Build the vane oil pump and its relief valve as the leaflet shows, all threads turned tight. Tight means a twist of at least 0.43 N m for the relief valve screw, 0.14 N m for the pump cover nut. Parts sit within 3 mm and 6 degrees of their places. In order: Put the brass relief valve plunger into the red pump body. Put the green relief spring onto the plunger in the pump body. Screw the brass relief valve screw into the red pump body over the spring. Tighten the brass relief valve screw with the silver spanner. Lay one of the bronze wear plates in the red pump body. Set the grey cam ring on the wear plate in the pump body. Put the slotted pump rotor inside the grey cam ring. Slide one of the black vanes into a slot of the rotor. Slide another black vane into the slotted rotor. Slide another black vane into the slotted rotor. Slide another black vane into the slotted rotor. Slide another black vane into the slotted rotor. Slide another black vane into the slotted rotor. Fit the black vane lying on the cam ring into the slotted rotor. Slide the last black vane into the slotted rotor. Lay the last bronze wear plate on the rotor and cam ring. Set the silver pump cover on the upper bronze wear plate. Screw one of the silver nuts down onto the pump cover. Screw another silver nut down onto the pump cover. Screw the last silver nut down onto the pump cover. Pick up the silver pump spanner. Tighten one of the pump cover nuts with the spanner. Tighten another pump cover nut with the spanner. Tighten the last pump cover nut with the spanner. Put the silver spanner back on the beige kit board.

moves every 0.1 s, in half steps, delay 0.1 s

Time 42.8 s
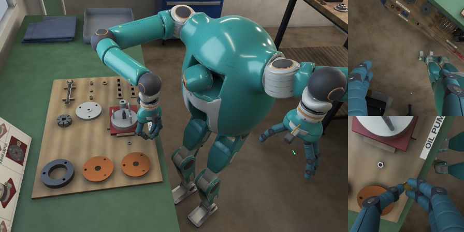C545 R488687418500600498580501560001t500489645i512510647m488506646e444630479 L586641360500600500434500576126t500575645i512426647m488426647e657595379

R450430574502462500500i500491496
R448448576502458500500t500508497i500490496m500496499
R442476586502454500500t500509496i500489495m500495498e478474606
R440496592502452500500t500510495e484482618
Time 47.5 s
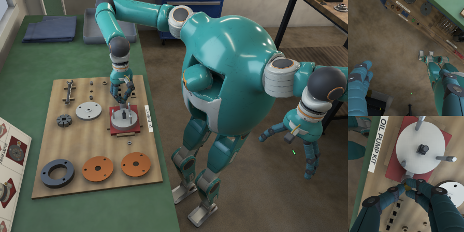C545 R462686461499600499409499460000t500490645i512508646m488506646e439623532 L586641360500600500434500575126t500575645i512426647m488426647e657595379

R500500496500610498500e498498494
R498500496500610498500
R498500496500610500500
R498500496500604500500i500495499m500493497
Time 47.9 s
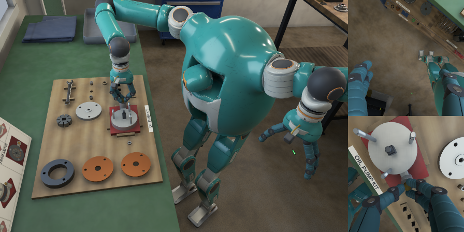C545 R462686460500600499408500538000t500490645i512508646m488506646e439623531 L586641360500600500434500576126t500575645i512426647m488426647e657595379

R498500498500564500500
R498500500500524500500
hold
hold
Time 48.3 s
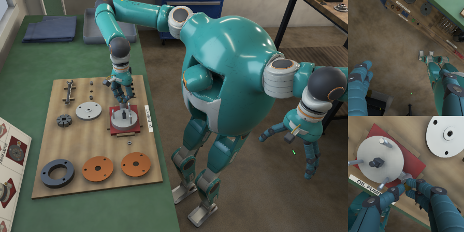C545 R462686460499600499423500563000t500490645i512508646m488506646e439624531 L586641360500600500434500575126t500575645i512426647m488426647e657595379

Rt500508497i500496499m500495498
Rt500503499i500499500m500498499
Rt500499500i500501500m500501500
Rt500498500i500502500m500502500
Rt500497500i500504500m500504500
Rt500497499i500504500m500504500
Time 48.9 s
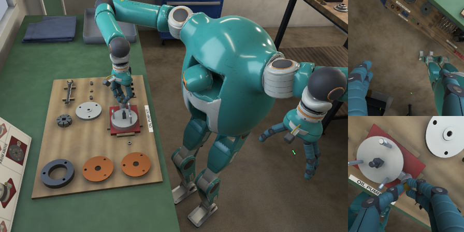C545 R462686460499600499422500563005t500487646i512510646m488508646e439624531 L586641360500600500434500576126t500575645i512426647m488426647e657595379

Ri500504500m500504500
Rt500499500
R500500500500492500500m500503500
R500500500500456500500m500503500
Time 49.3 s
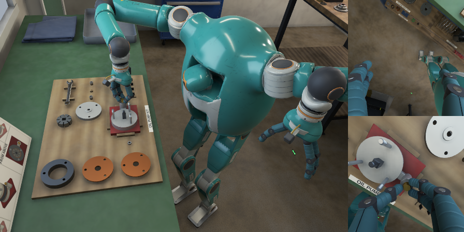C545 R462686460499600499421500562010t500485645i512514646m488512646e439624531 L586641360500600500434500576126t500575645i512426647m488426647e657595379

R500498502500414500500
R500498502500394500500e502492504
R500498502500390500500t500499500i500501500
R500500502500390500500
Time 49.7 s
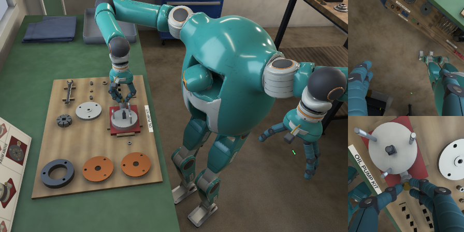C545 R461686460500600499400500496012t500485645i512514646m488514646e439623532 L586641360500600500434500575126t500575645i512426647m488426647e657595379

R500502502500390500500
R500500502500392502500
R500500502500390502500
R498500500500392500500
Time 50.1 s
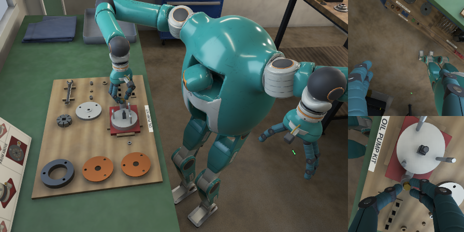C545 R462686461499600499433499426013t500484645i512515646m488514646e439623532 L586641360500600500434500576126t500575645i512426647m488426647e657595379

R498500500500390500500e500492500
R498500500500390500500
R498500500500390502500
R498500500500390502500
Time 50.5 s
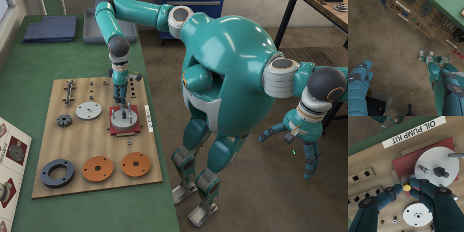C545 R461686461500600499508499400013t500484645i512515646m488514646e439622532 L586641360500600500434500576126t500575645i512426647m488426647e657595379

R498500500500392500500
R498500500500390500500
R498500500500392502500
R500500500500390502500e500494498
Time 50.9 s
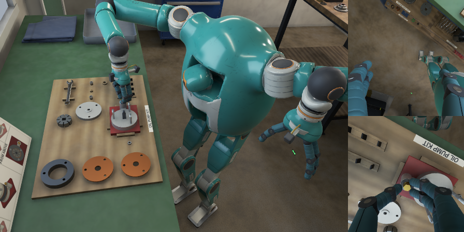C545 R461686461500600499577499436013t500484645i512515646m488514646e439623533 L586641360500600500434500576126t500575645i512426647m488426647e657595379

R500500498500390500500
R500500498500390500500
R500500498500390502500
R500500498500390502500
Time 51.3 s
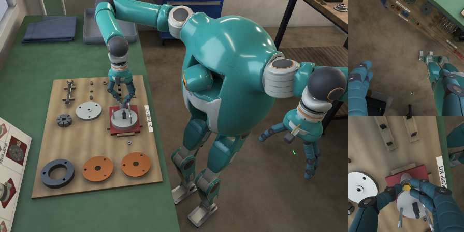C545 R461686460500600499599500511013t500484645i512515646m488514646e439622532 L586641360500600500434500576126t500575645i512426647m488426647e657595379

R500500498500390500500
R500500498500390500500
R502500500500390502500e500494498
R502502500500390502500
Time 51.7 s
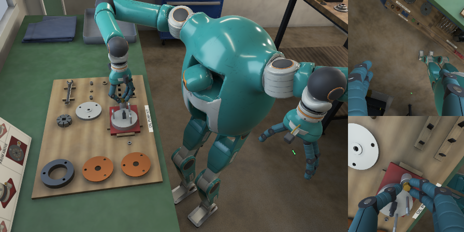C545 R461686460500600499561501580013t500484645i512515646m488514646e439622532 L586641360500600500434500576126t500575645i512426647m488426647e657595379

R502502500500398502500
R500502500500436500500
hold
hold
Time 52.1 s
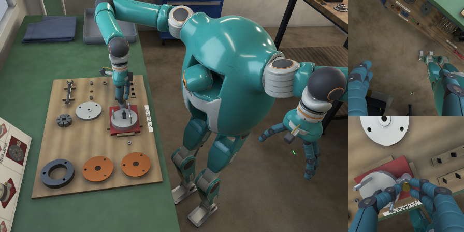C545 R461686460500600499516501599013t500484645i512515646m488514646e439622532 L586641360500600500434500576126t500575645i512426647m488426647e657595379

R500500500500500500500
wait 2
Rt500504500i500497500m500497500
Rt500505500i500496500
Ri500496500m500496500
Rt500499500i500496500m500496500
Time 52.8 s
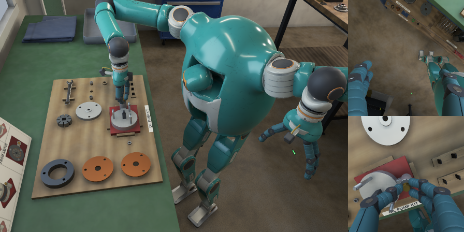C545 R461686460500600499516501599007t500487646i512512646m488511646e439622532 L586641360500600500434500576126t500575645i512426647m488426647e657595379

Ri500496500
Ri500496500m500496500
Ri500495500m500496500
Ri500495500m500499500
Rt500504498i500499499m500499499
R500500498t500506498i500498499m500498499
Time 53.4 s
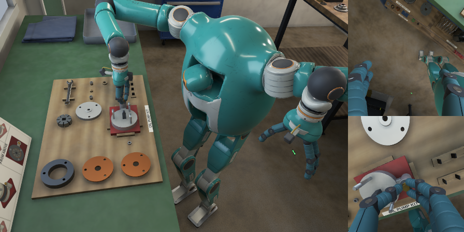C545 R461686460500600499516501599005t500485646i512506647m488508646e439622532 L586641360500600500434500576126t500575645i512426647m488426647e657595379

R500500498500508500500t500507498i500498498m500497499
R500500498500544500500t500506498i500496498m500496498
R498500498500584500500t500506498m500495498
R498500500500604500500t500506498i500495498m500494498
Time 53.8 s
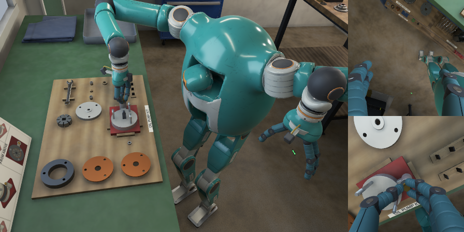C545 R461686460500600499546501589002t500488645i512506646m488508646e439623531 L586641360500600500434500576126t500575645i512426647m488426647e657595379

R498500500500608500500m500494498
R498500502500610498500e502494500
R498500502500610498500
R498500502500610500500
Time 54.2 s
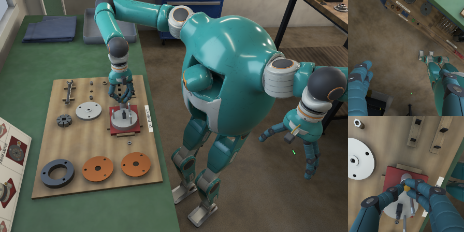C545 R461686460500600499596500528002t500488645i512506646m488508646e439622532 L586641360500600500434500575126t500575645i512426647m488426647e657595379

R498500502500608500500t500507497m500493497
R500500502500608500500i500494498
R500500502500612500500t500508496i500493497m500492496
R500500502500612500500t500509496i500492497m500491496
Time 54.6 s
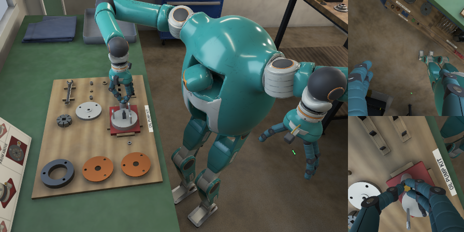C545 R461686461500600499587500451001t500488645i512506646m488508646e439623532 L586641360500600500434500576126t500575645i512426647m488426647e657595379

R500500502500610500500t500508497i500493497m500492497e500494502
R500500502500608500500t500509497i500492497m500491497
R500498502500610500500
R500498502500610498500t500509496m500491496
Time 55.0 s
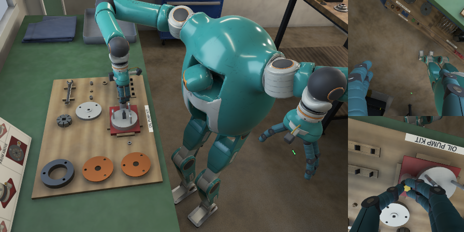C545 R461686461499600499524499403001t500489645i512506646m488508646e439623532 L586641360500600500434500576126t500575645i512426647m488426647e657595379

R502500502500608498500t500509496i500491496m500490496
R502500502500610500500
R502500500500610500500
R502500500500612500500e500496498
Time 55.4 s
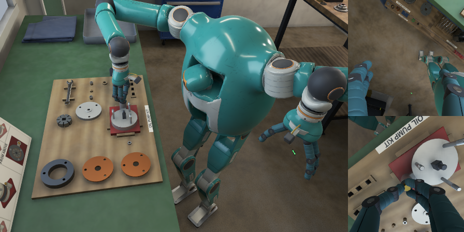C545 R461686461499600499448499415001t500489645i512506646m488507646e439623532 L586641360500600500434500575126t500575645i512426647m488426647e657595379

R502500500500610498500
R502498500500608498500m500491496
R502498500500610498500t500510496
R500498500500610500500t500509496i500492496
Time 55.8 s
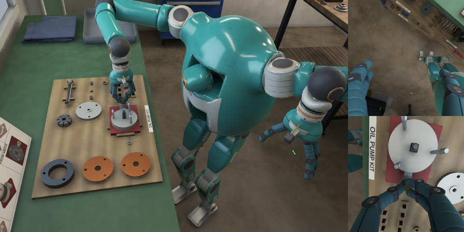C545 R462686460500600499402500480001t500489645i512506646m488507646e439623532 L586641360500600500434500575126t500575645i512426647m488426647e657595379

R500498500500608500500t500510496i500491496
R500498498500608498500
R500498498500602498500e498496496
R500498500500566500500t500508496i500493497m500492496
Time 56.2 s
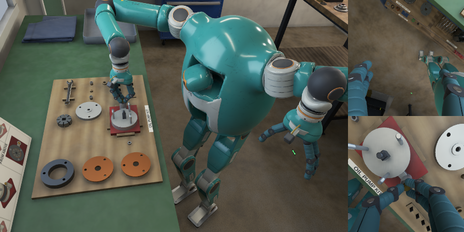C545 R461686460500600499416500555001t500489645i512506646m488507646e439624531 L586641360500600500434500575126t500575645i512426647m488426647e657595379

Rt500507497i500494498m500493497
R502498500500504500500
hold
hold
Rt500506498i500495498m500495498
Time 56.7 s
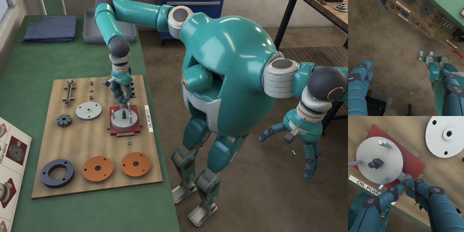C545 R461686460500600499423500563002t500488646i512507647m488508647e439623531 L586641360500600500434500575126t500575645i512426647m488426647e657595379

Rt500502499i500498499m500498499
Rt500499500i500501500m500501500
Rt500498500i500502500m500502500
Rt500497500i500503500m500503500
Rt500496500i500504500m500504500
Rt500498500i500504500
Ri500504500
hold
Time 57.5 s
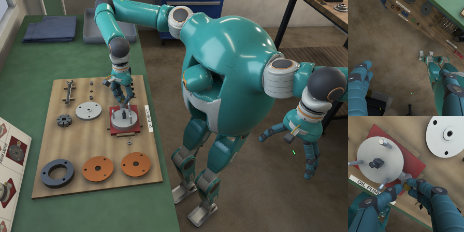C545 R462686460500600499423500563010t500484646i512511647m488512647e439623531 L586641360500600500434500576126t500575645i512426647m488426647e657595379

hold
R498500500500494500500
R498498502500458500500i500499500
R500498502500420500500i500502500m500501500
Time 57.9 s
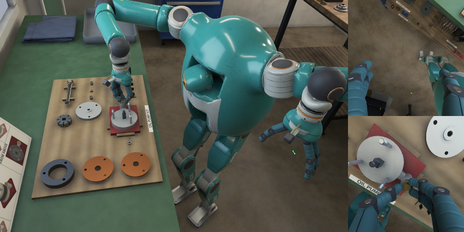C545 R462686460500600499419500559011t500484646i512513647m488513647e439623531 L586641360500600500434500576126t500575645i512426647m488426647e657595379

R500498502500402500500
R500500502500398500500
R500500502500396500500m500501500
R500500502500396502500e502492502
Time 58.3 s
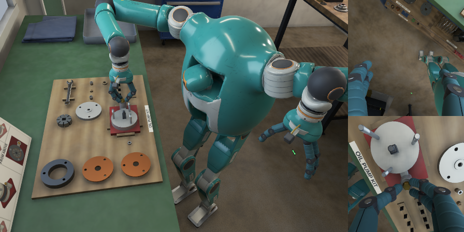C545 R461686460500600499400500492013t500484646i512515647m488514647e439624532 L586641360500600500434500576126t500575645i512426647m488426647e657595379

R500500502500396502500
R500500502500398500500
R500502502500398500500
R498500500500398500500
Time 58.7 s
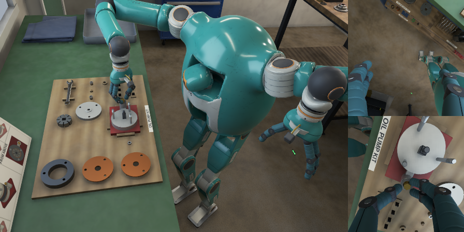C545 R462686461500600499434499425013t500484646i512515647m488514647e440623532 L586641360500600500434500575126t500575645i512426647m488426647e657595379

R498500500500396500500
R498500500500396500500
R498498500500398502500
R498500500500396502500e500494500
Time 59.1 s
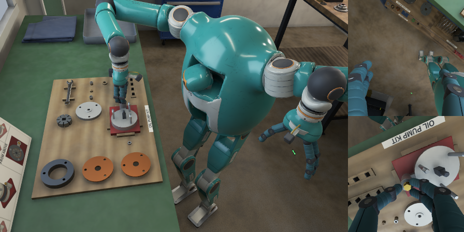C545 R461686461500600499504499400013t500484646i512515647m488514647e440623532 L586641360500600500434500576126t500575645i512426647m488426647e657595379

R498500500500396500500
R498500498500396500500
R498500500500398500500
R500500500500396500500
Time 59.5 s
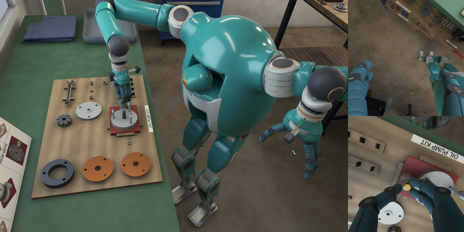C545 R461686461500600499572499430013t500484646i512515647m488514647e440623532 L586641360500600500434500575126t500575645i512426647m488426647e657595379

R500500498500396502500
R500500498500396502500
R500500498500398500500e498494498
R500502498500404500500
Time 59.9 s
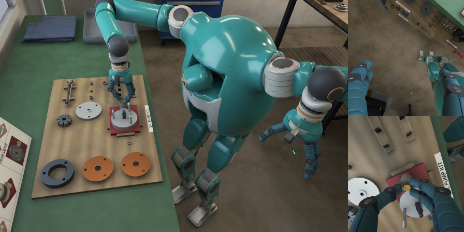C545 R461686461500600499600500499013t500484646i512515647m488514647e439623532 L586641360500600500434500576126t500575645i512426647m488426647e657595379

R500502498500438500500
hold
hold
hold
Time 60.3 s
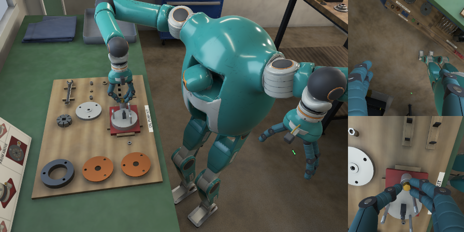C545 R461686460500600499594500535013t500484646i512515647m488514647e439622532 L586641360500600500434500576126t500575645i512426647m488426647e657595379

Rt500506500i500494500m500494500
hold
Rt500506500i500494500m500494500
Rt500501499i500494499m500494499
R500500502500522500500t500503499i500498499m500498499
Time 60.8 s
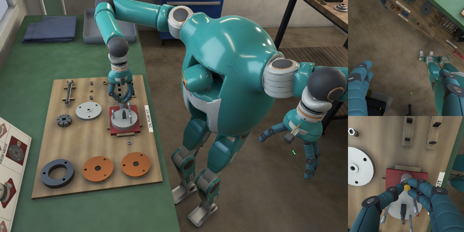C545 R461686460500600499594500535004t500488646i512510647m488510647e439623532 L586641360500600500434500575126t500575645i512426647m488426647e657595379

R500500502500562500500t500507497i500496498m500495498
R498500500500592500500t500512495i500495497m500493496
R500500502500602500500t500513494i500493497m500491496
R500500502500602500500t500512495
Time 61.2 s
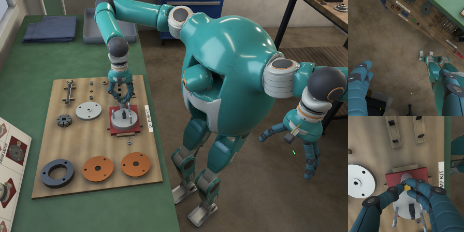C545 R460686460500600499599500487002t500489645i512508646m488509647e439623532 L586641360500600500434500576126t500575645i512426647m488426647e657595379

R502500502500604500500
R502500502500604500500m500491496e500494500
R502498500500604500500
R502498500500604498500
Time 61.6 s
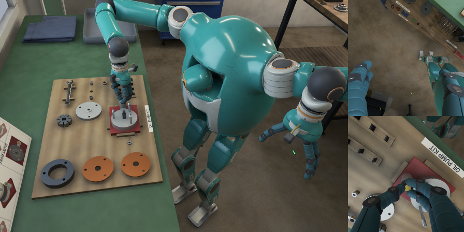C545 R461686461499600499563500422001t500490645i512508646m488509647e439623532 L586641360500600500434500576126t500575645i512426647m488426647e657595379

R502498500500604498500
R502498500500604500500
R502498500500602500500
R502498498500604500500
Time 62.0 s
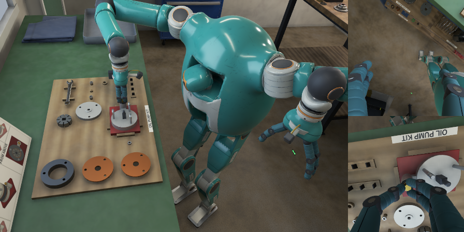C545 R461686461500600500492500400001t500490645i512508647m488509647e439623532 L586641360500600500434500576126t500575645i512426647m488426647e657595379

R502498498500604500500
R502498498498604500500
R502498498498604500500e502494498
R500498498500602500500
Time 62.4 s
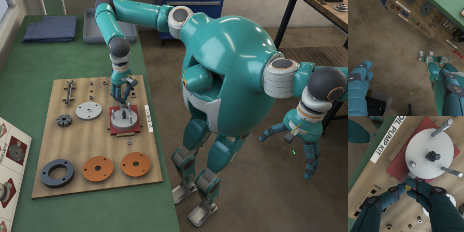C545 R462686461500600499425499434001t500490645i512508647m488509647e439624532 L586641360500600500434500576126t500575645i512426647m488426647e657595379

R500498498500604500500
R500498498500604500500t500509496
R500498498500604500500
R498498498500604500500
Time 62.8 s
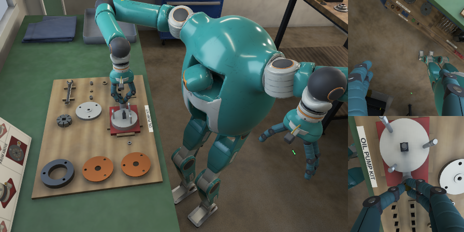C545 R462686460499600499400499503001t500490645i512508647m488509647e439624531 L586641360500600500434500575126t500575645i512426647m488426647e657595379

R498498498500604500500
R498498500500582500500t500510496
R500498500500542500500
hold
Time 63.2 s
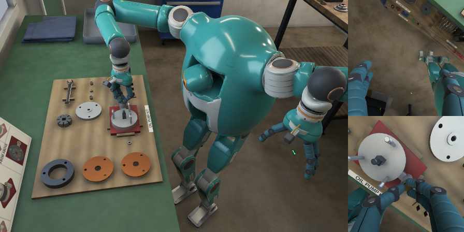C545 R462686460500600499422500563001t500490646i512508647m488509647e439625531 L586641360500600500434500576126t500575645i512426647m488426647e657595379

Rt500509496i500494497m500492497
Rt500507497i500495498m500493498
Rt500504499i500497499m500497499
Rt500501500i500499500m500500499
Rt500499500i500501500m500501500
Rt500497500i500503500m500503500
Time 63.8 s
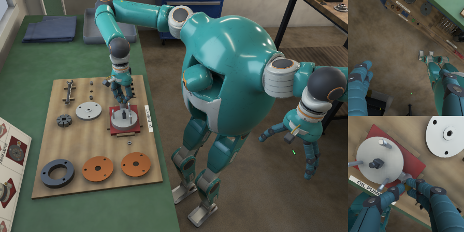C545 R462686460499600500423500564004t500488646i512509647m488510647e439625531 L586641360500600500434500575126t500575645i512426647m488426647e657595379

Rt500496500i500504500m500504500
Rt500496500i500505500m500504500
hold
Ri500503500
Ri500501500
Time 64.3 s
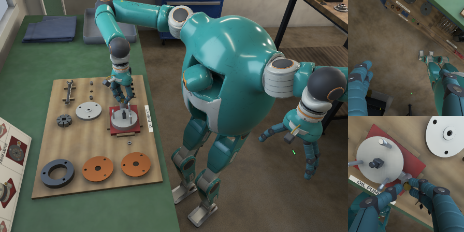C545 R462686460499600500423500564013t500484646i512514647m488514647e439625531 L586641360500600500434500576126t500575645i512426647m488426647e657595379

hold
R498498502500476500500e500490504
R498498504498436500500
R500498504498408500500
R500498502500398500500
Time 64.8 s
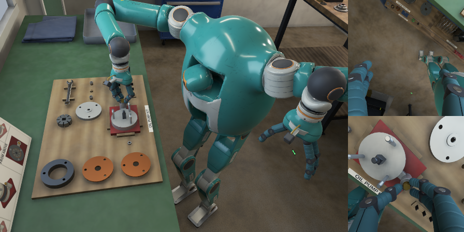C545 R461686460500600499408500538013t500484646i512514647m488514647e439623532 L586641360500600500434500576126t500575645i512426647m488426647e657595379

R500500500500396500500
R500500500500396500500
R500500502500396500500
R500500502500398502500e500492502
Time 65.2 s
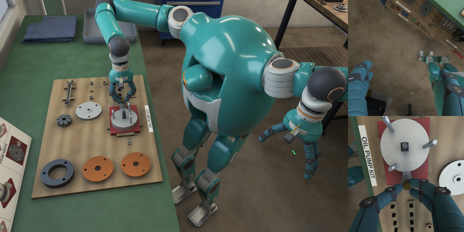C545 R462686460500600499407500464013t500484646i512514647m488514647e439624532 L586641360500600500434500576126t500575645i512426647m488426647e657595379

R500500502500398502500
R498500500500398500500
R498500500500396500500
R498500502500396500500
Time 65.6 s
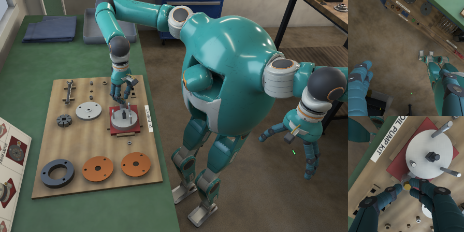C545 R461686461500600499457499410013t500484646i512514647m488514647e439623532 L586641360500600500434500576126t500575645i512426647m488426647e657595379

R498500502500398502500
R498500500500398502500
R500500498500396500500
R498500498500396500500e500494498
